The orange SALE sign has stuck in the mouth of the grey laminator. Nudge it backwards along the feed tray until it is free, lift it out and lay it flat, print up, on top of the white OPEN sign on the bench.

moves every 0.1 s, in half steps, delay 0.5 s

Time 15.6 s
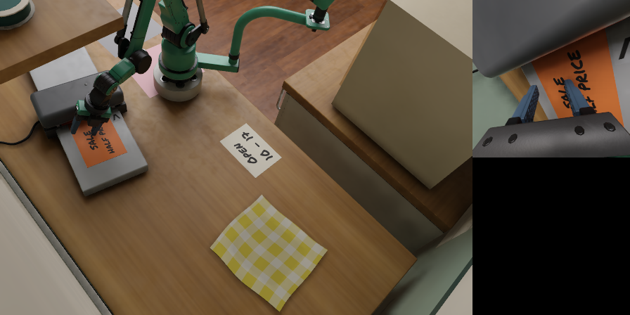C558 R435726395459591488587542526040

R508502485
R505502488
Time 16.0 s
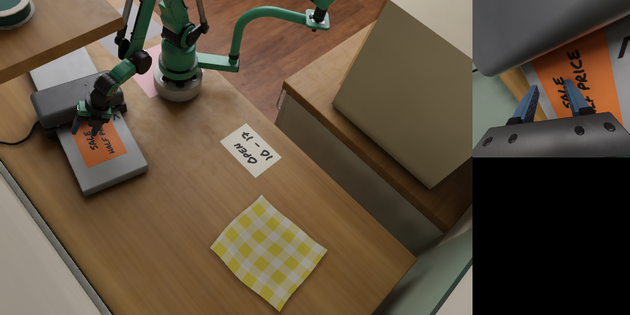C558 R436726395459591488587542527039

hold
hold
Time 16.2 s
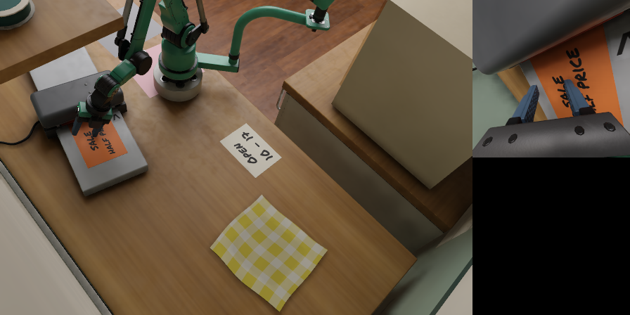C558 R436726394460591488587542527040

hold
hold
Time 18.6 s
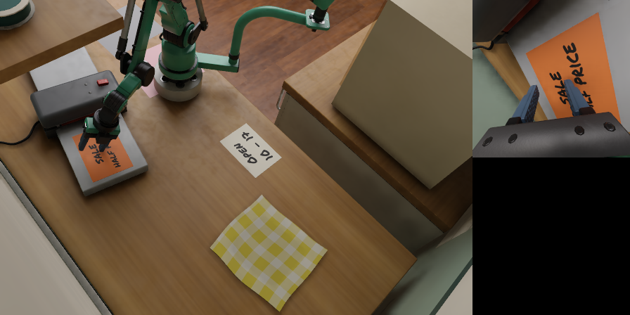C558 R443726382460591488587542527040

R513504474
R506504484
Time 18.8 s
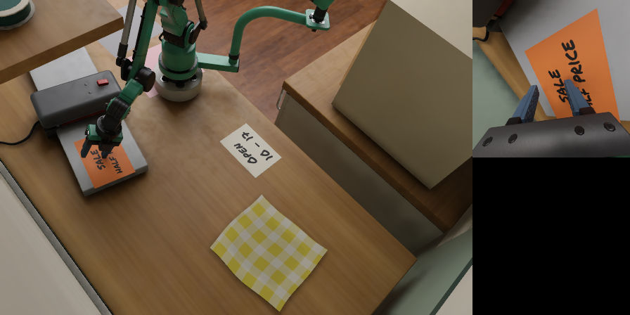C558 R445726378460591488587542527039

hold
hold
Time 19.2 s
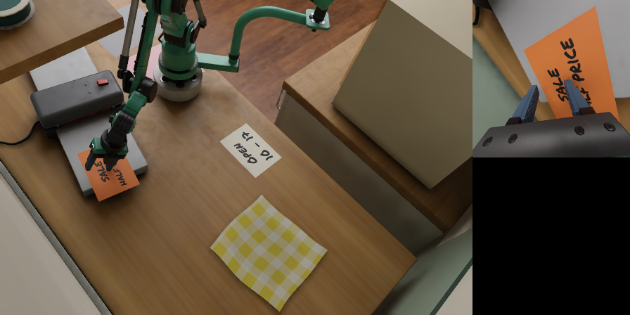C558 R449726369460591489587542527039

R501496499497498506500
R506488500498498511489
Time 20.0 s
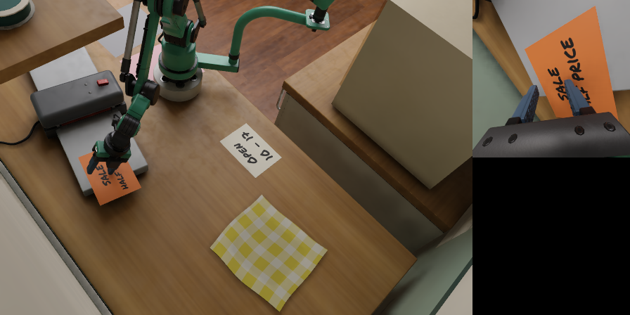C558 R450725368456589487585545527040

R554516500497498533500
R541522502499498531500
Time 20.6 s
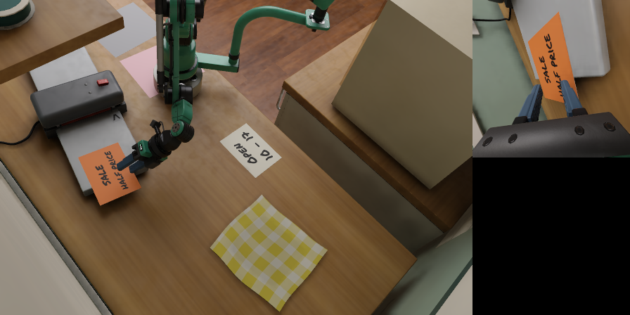C558 R467722368427567482561574527029

hold
hold
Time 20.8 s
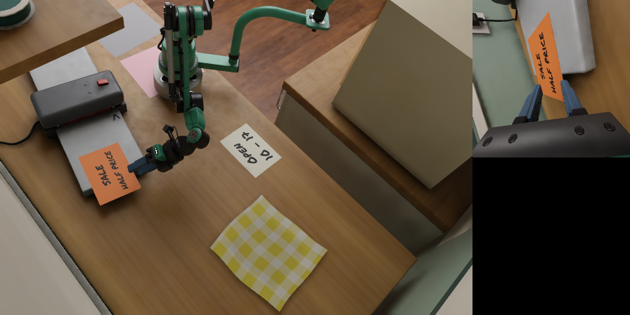C558 R472724368420557481552581527029

hold
R494506497
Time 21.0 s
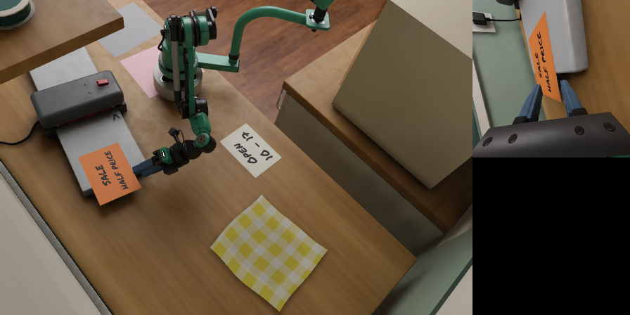C558 R474726368416551480545585527029

R487510494500502500500
R478514488
R475518486
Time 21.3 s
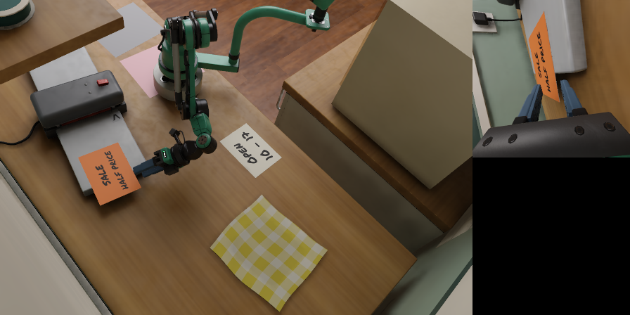C558 R473726368416551480546585527029

R480516487
R487510491500500500497
R491502495
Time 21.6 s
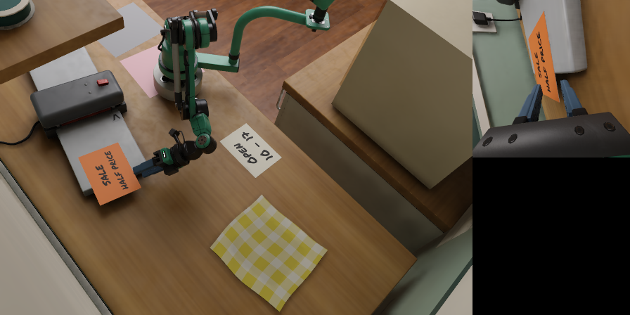C558 R473727368417551480546585527029

R494494497500500500491
R496484499499498499500
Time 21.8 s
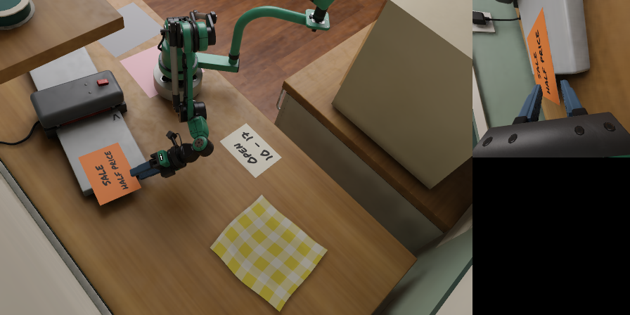C558 R470728366416551481546585527029

R496476496499498499491
R496470496499496499500
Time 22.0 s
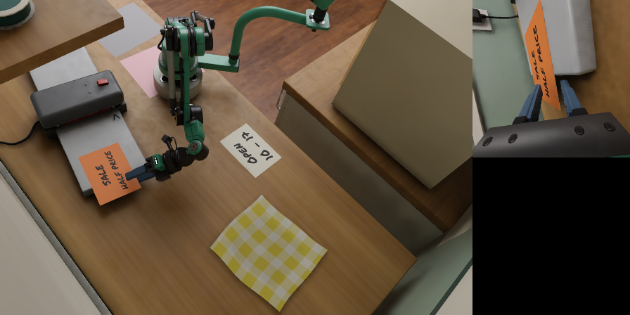C558 R468730365416551481546585527029

R496466496497496500489
R496468496496494499500
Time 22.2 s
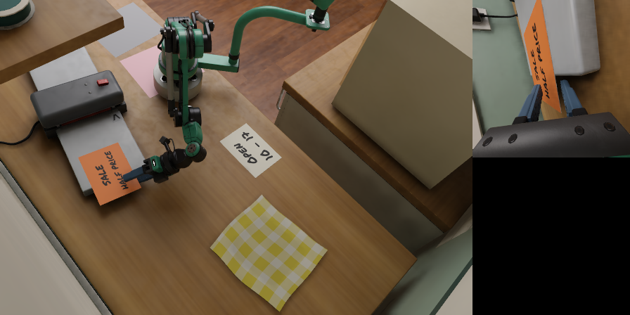C558 R467730365416551481546585527029

R496472496497494497500
R497480497498496496500
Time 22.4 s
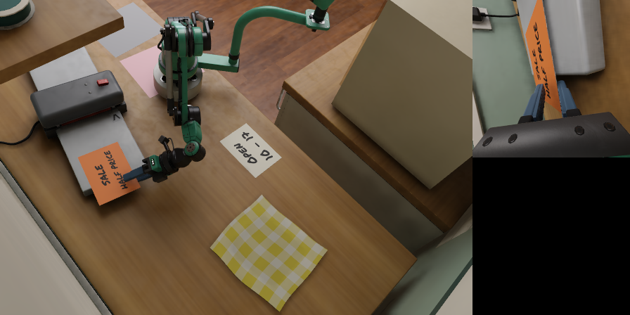C558 R467728365417552480546585527011

R497488497500496494500
hold
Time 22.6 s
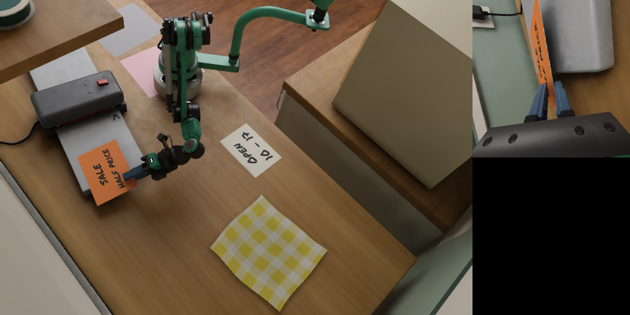C558 R466725364417552479546584527011

R500498500
hold
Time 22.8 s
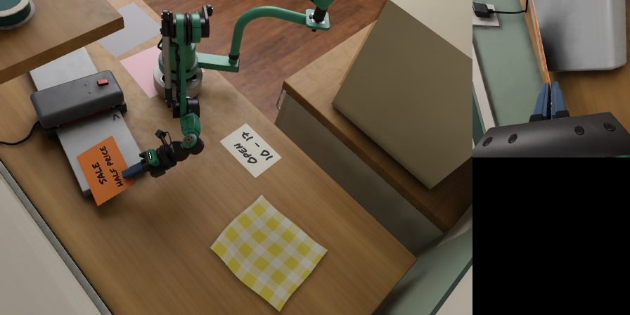C558 R466721364417551477545585526002

hold
hold
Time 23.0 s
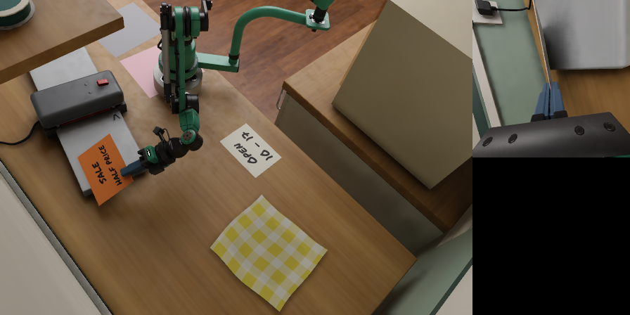C558 R465718363418551475545585526000

R501496493499496501500
R503490484494492503500
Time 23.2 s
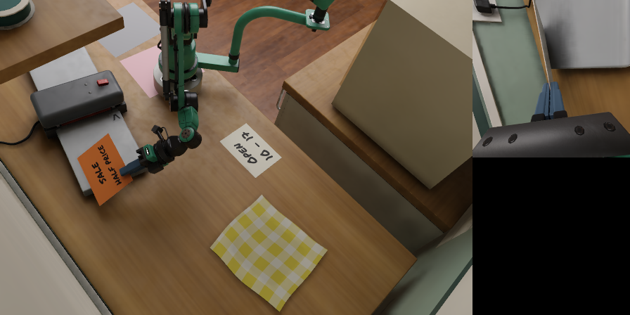C558 R465718363419552474546585527000

R506482473490484505500
R508476461488476508500
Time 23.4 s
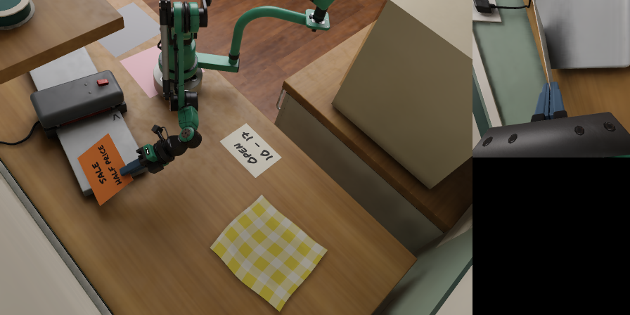C558 R465718363419552474546585527000

R512470454485472511500
R516466452484470512500
R522464452485468513500
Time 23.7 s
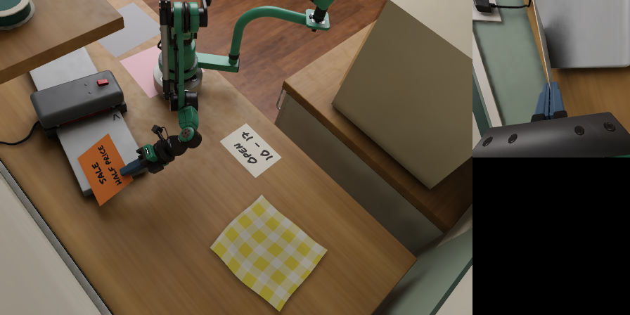C558 R465717363419552473545585527000

R523464454485466513500
R529466456486466512500
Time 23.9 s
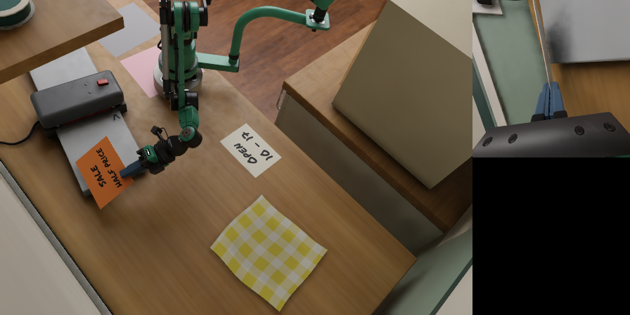C558 R466716360420550467543587526000

R532466459486466512500
R535464461488466513500
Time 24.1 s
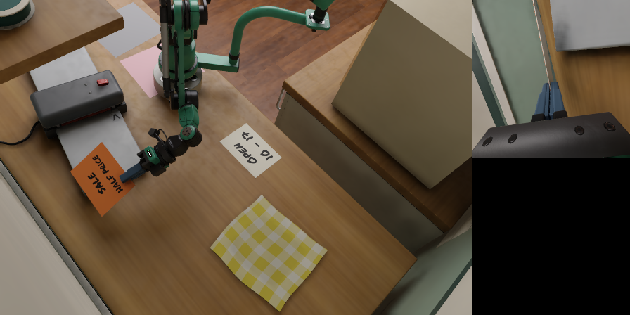C558 R467713355422544456536589526000

R537466466488466513500
R541468470488466513500
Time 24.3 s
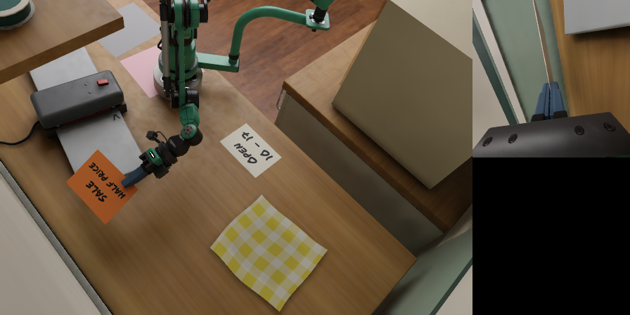C558 R470708348427536442527593524000

R545470471489466515500
R548472476489466515500
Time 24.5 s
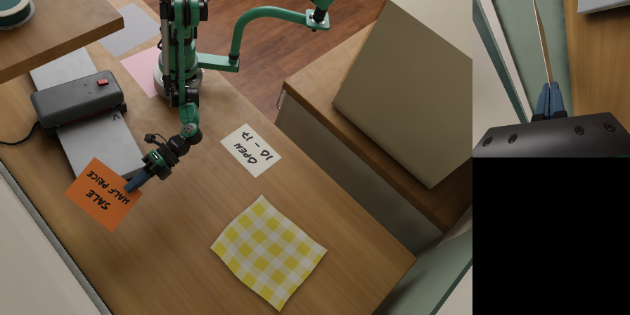C558 R473704344434530431520595522000

R551472479491464513500
R552474482492466515500
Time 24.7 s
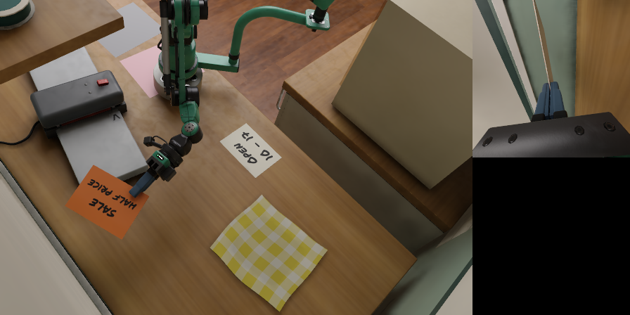C558 R476701341440525424514597521000

R552478485492466515500
R555480490492464515500
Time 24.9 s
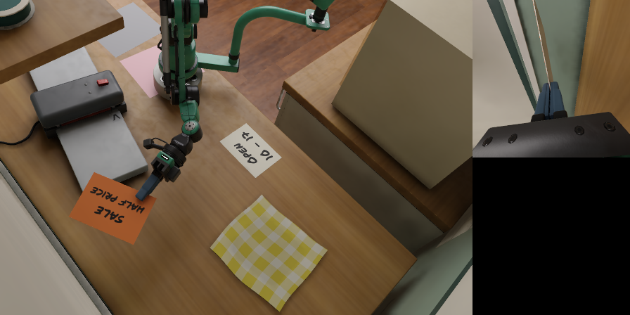C558 R481697336451517415505598517000

R556482494495464514500
R557486497495466514500
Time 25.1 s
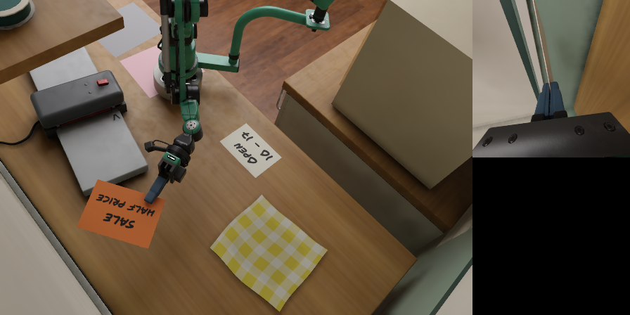C558 R485694334459513410499599514000

R557488500495466514500
R558492504497464516500
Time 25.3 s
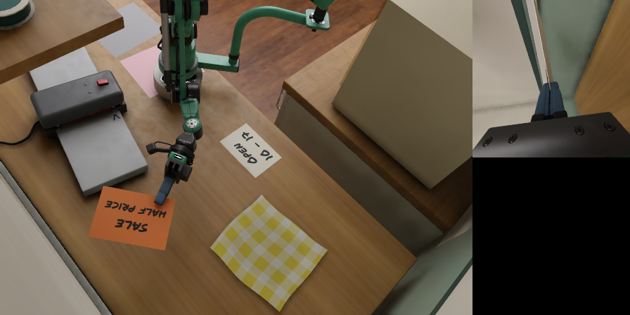C558 R492691332473507404491599510000

R557494509497464516500
R556496513498466514500
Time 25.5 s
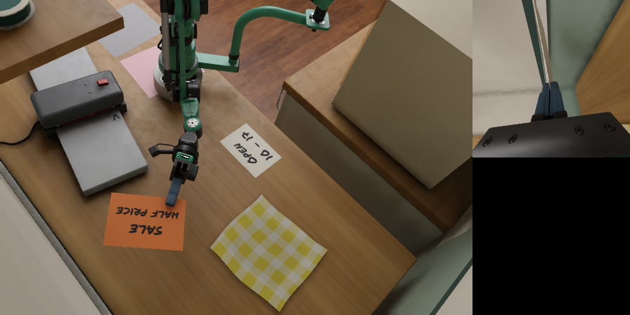C558 R498689331486503401485599506000

R556500516499466516500
R553506519499466516500
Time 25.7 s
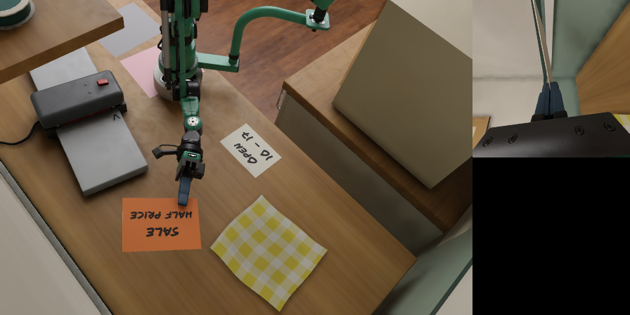C558 R503688331496502400480598503000

R552508523499466516500
R552510526502464515500
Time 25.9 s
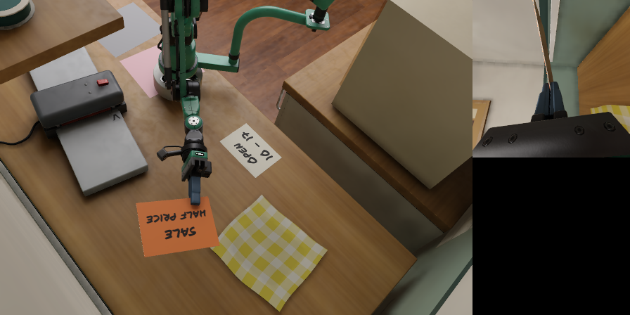C558 R509687331509501400474597498000

R550512529502466515500
R547514535502466515500
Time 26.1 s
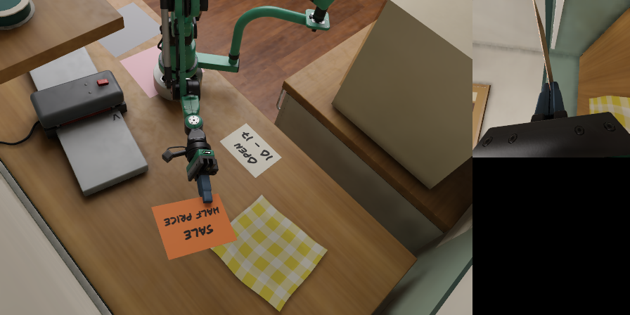C558 R516686333522500402470595493000

R543516536502466515500
R540520536504466517500
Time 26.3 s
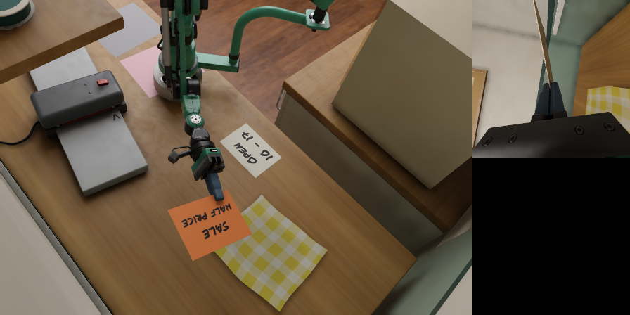C558 R523687335537502407464593488000

R539522541504464517500
R535524545505464515500
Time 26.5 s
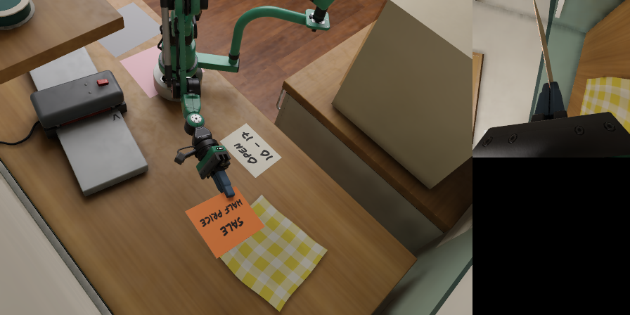C558 R529688338549506413461590484000

R531526547506466517500
R526528548506468517500
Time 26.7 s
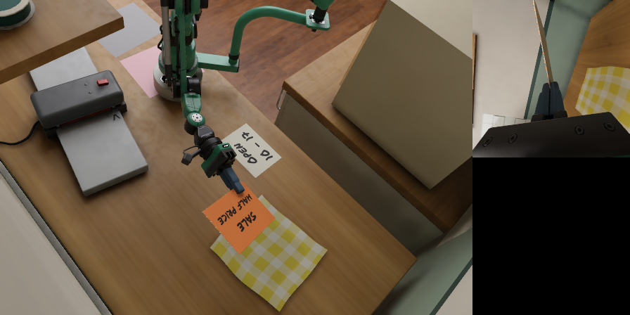C558 R532689341557508418458589480000

R522528550508466515500
R518528552509466517500
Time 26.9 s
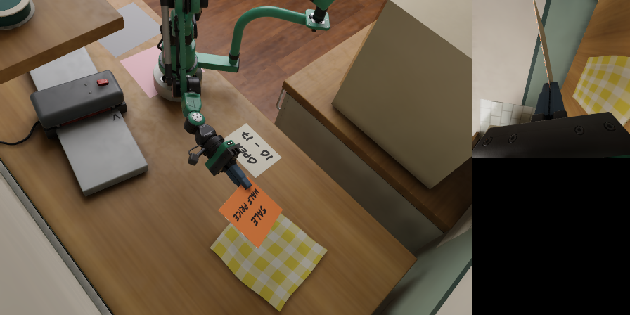C558 R538692346568514428455586474000

R515528552509468517500
R511530556509466517500
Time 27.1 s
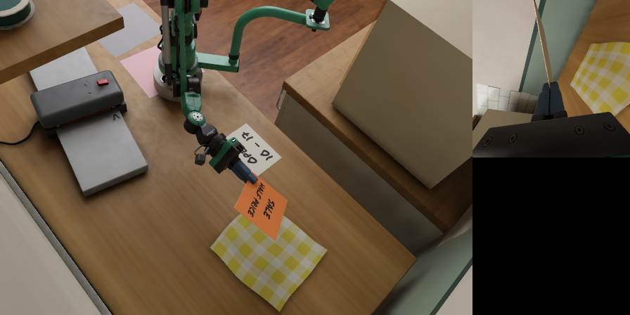C558 R541694350574518436454584471000

R506530556511466518500
R501528555511468518500
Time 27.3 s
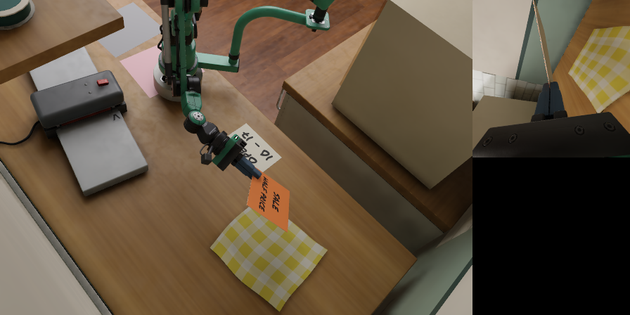C558 R544698357582526448453581466000

R499528558512468516500
R493528558512470516500
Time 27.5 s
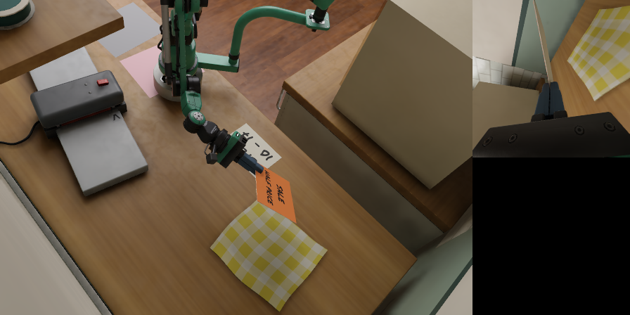C558 R546701362585533460452580463000

R487528559514468518500
R484524556515470516500
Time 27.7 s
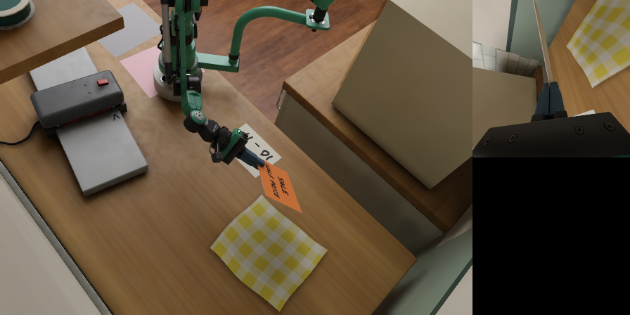C558 R547704368588540472452578460000

R480524558516470518500
R477520558516470518500
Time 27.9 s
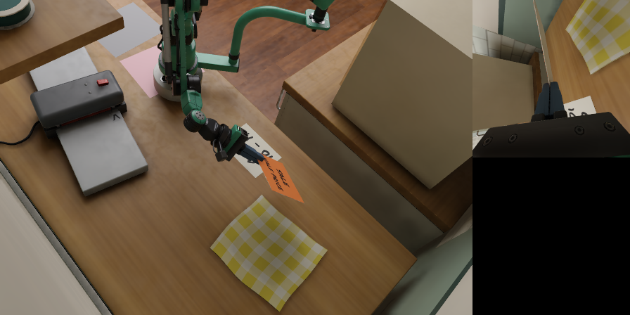C558 R547706373587545482452577458000

R476518556516470518500
R476514551515474516500
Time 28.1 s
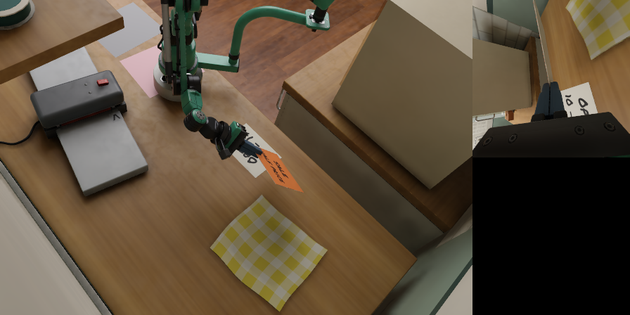C558 R547710379586551494452576456000

R475512545515476513500
R480508534512482511500
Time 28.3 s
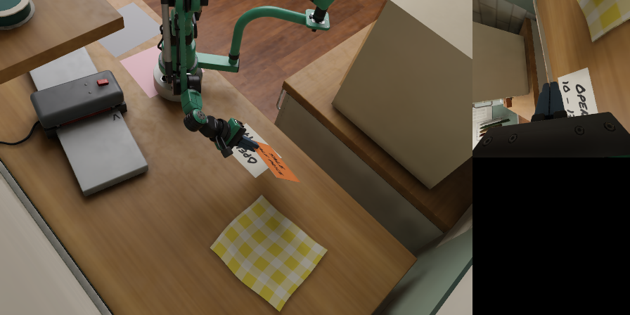C558 R544713387581557510453575454000

R488506519507490507500
R493502510503494503500
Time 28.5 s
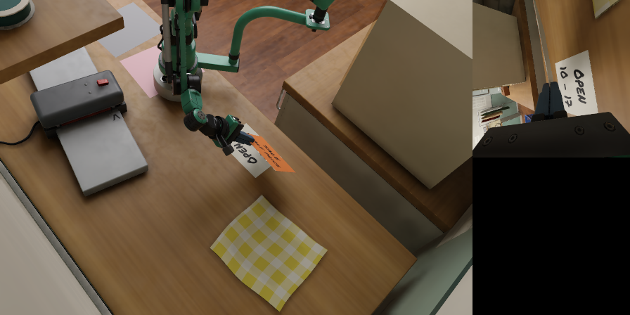C558 R542715393576562522453575453000

R497500503
hold
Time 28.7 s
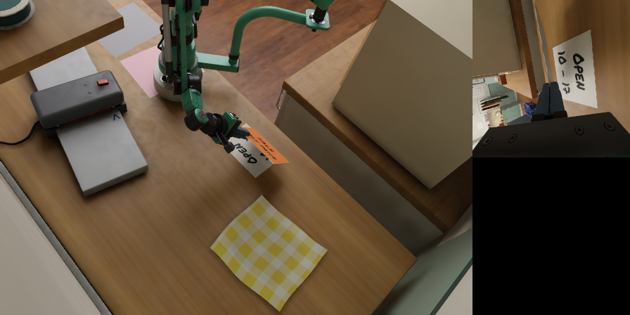C558 R540716398571564530453575453000

hold
hold
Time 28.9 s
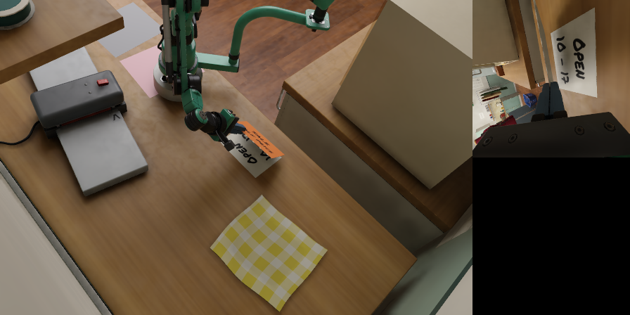C558 R537717402565565539453575453000

R501504499500502500500
R501508499499502499500
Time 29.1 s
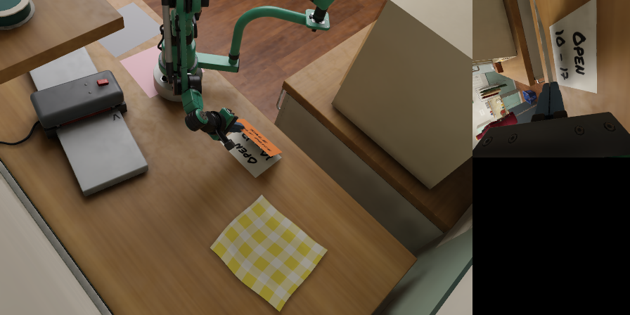C558 R537718403564565541453575453000

R500514500497504497500
R499518499497506497500
R500516497498506496500
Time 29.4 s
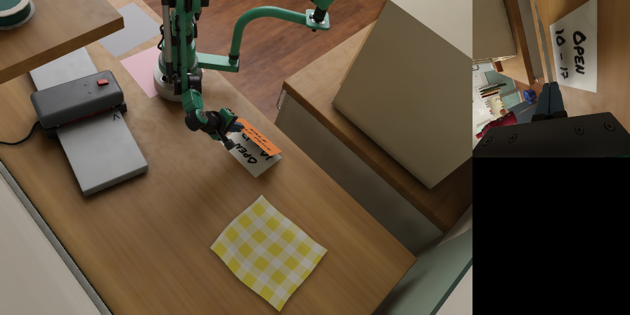C558 R537718403564565541453575453000

R501512499500504497518
R500506500
